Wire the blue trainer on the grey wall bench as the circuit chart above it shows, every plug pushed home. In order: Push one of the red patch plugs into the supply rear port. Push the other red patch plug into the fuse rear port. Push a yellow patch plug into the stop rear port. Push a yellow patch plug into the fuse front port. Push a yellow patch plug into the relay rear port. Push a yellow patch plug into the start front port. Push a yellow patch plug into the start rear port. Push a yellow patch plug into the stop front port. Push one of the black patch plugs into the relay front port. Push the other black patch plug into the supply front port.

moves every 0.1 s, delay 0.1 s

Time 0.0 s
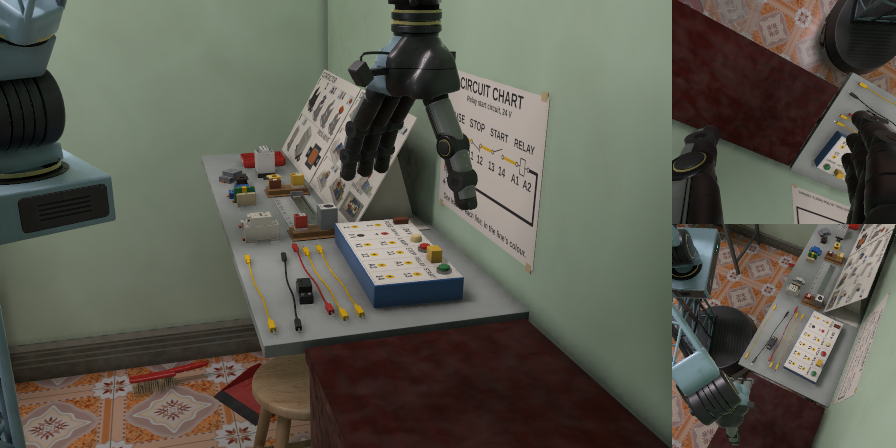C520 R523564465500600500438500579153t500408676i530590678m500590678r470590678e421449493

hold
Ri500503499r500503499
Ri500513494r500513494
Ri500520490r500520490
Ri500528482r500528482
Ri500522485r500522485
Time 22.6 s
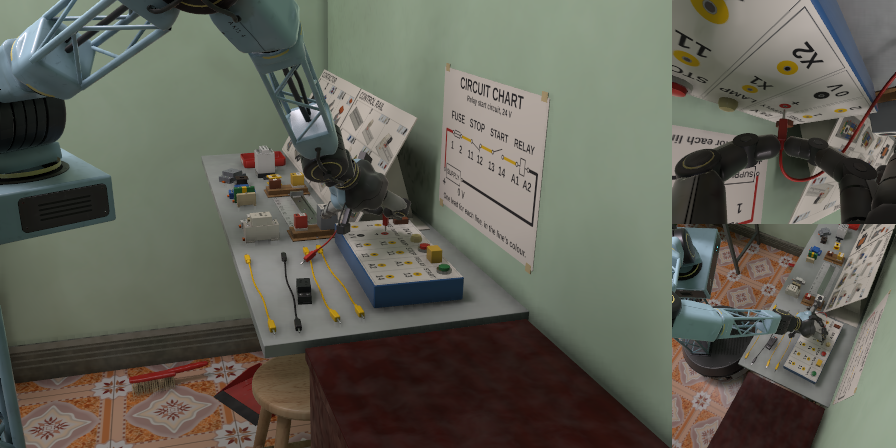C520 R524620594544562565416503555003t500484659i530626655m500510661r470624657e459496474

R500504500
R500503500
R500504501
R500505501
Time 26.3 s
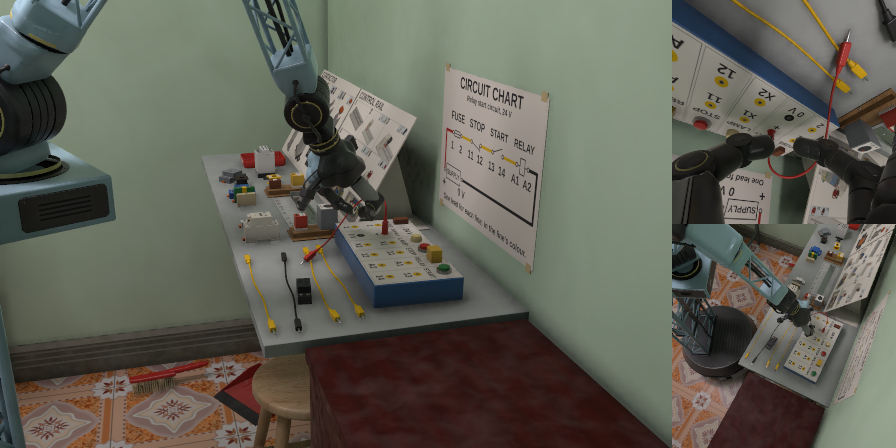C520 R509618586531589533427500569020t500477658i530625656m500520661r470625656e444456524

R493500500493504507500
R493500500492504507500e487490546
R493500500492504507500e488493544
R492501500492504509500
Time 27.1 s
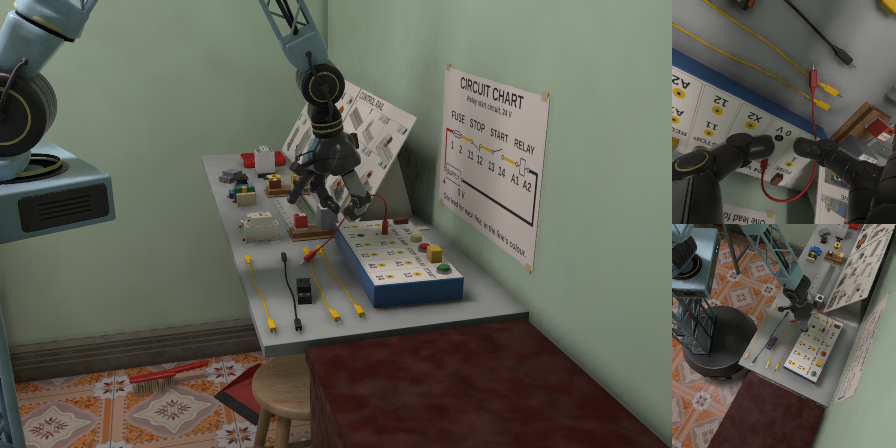C520 R502618585512599512437498577020t500477658i530625656m500520661r470625656e436452554

R484503499487509517500e504510531
R480504499486511521500e511516534
R481511500487510521500
R484518499490508517500
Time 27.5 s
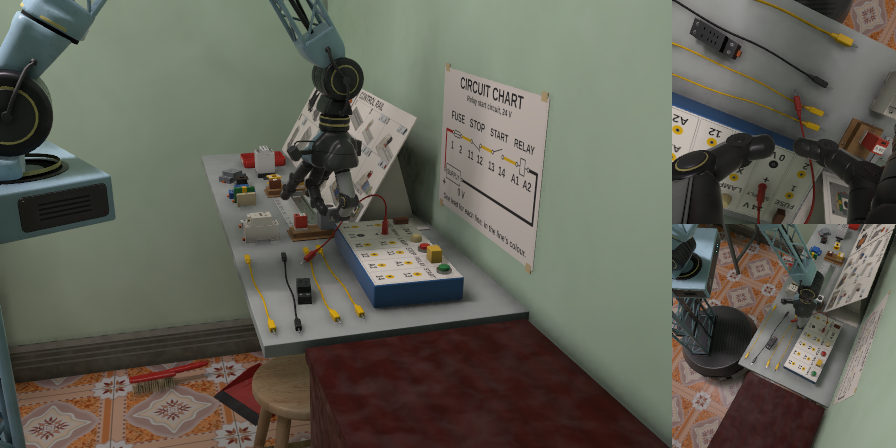C520 R494620585485599494449498586020t500477658i530625656m500520661r470625656e440457566

R489523499493505511500
R493522499496502506500
R497516500
R499509500
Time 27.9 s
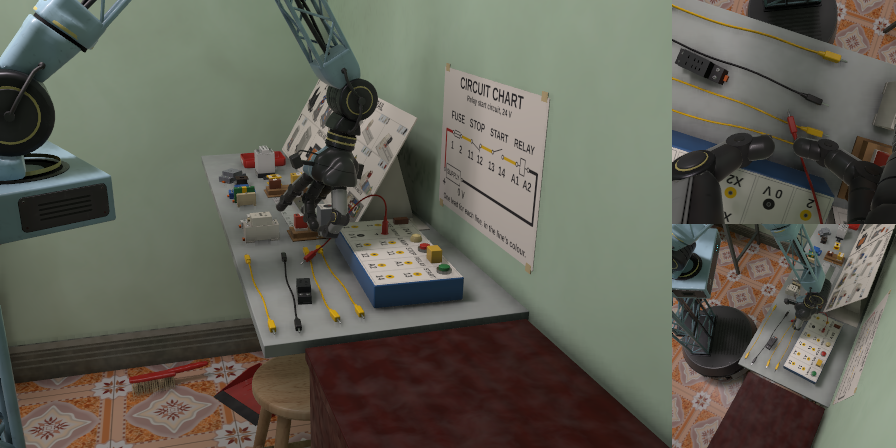C520 R490628584474596488453498588020t500477658i530625656m500520661r470625656e447465571

R500503500
hold
hold
R501497496498500499500
R503493490495500498500
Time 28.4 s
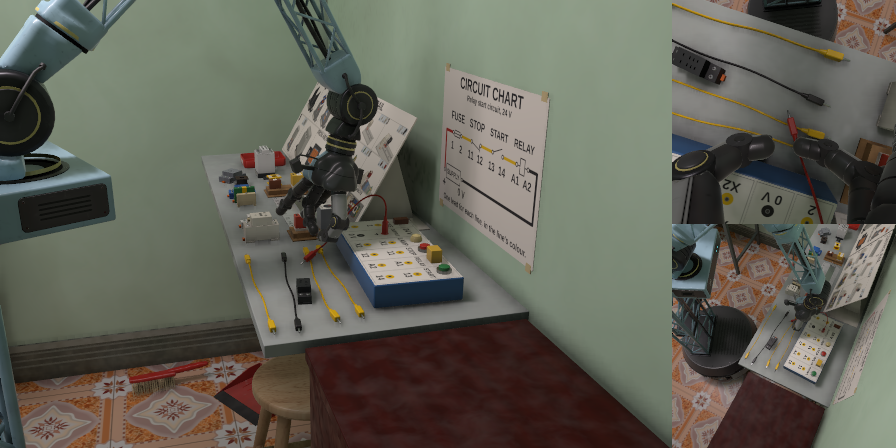C520 R490629584475596488453498588020t500477658i530625656m500520661r470625656e447465571

R505487482490499497500
R507484474486498495500
R508484471484498493500
R508486470483498493500
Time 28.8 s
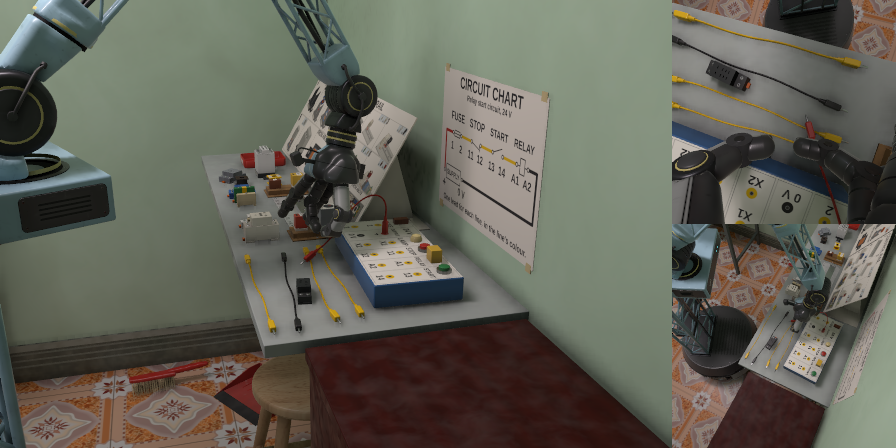C520 R493624575480594473452514587020t500478658i530625656m500520661r470625656e441463578

R508489472482498493500
R507491474482498493500
R504494482486498495500
R503497489492498497500
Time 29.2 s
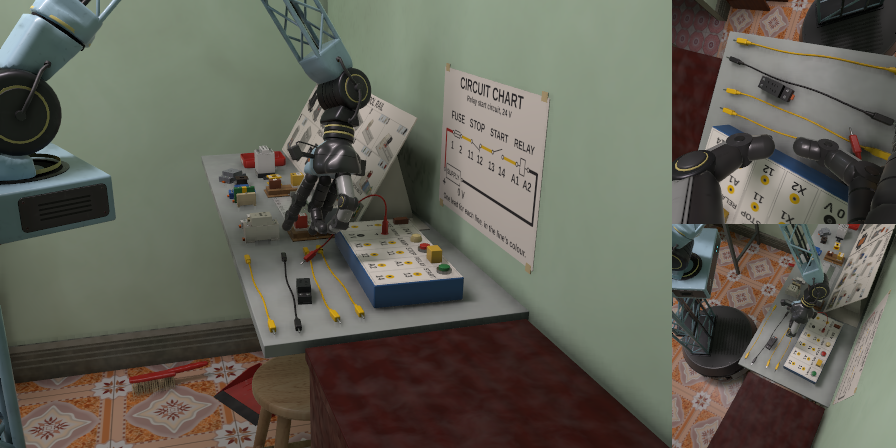C520 R496619563490587451453539579020t500478658i530625656m500520661r470625656e436464588

R502499495496499498500
hold
hold
hold
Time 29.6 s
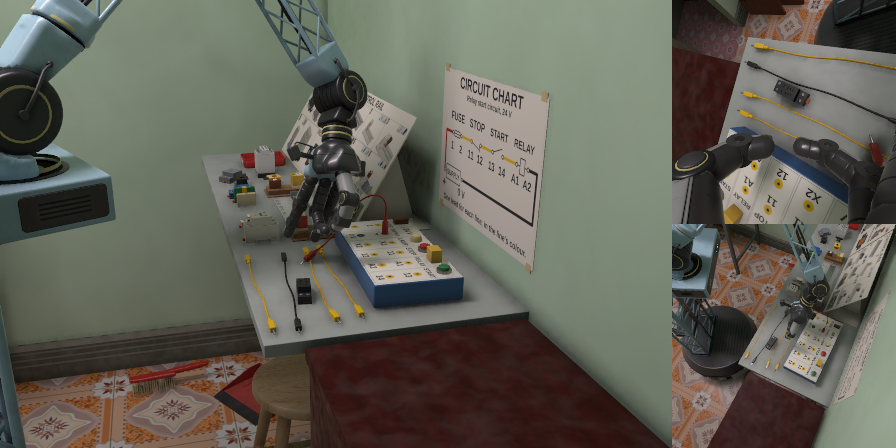C520 R497618561492585447452543576020t500478658i530625656m500520661r470625656e435465590

R499504498
R498508496
R499509496
R499508497e503505504
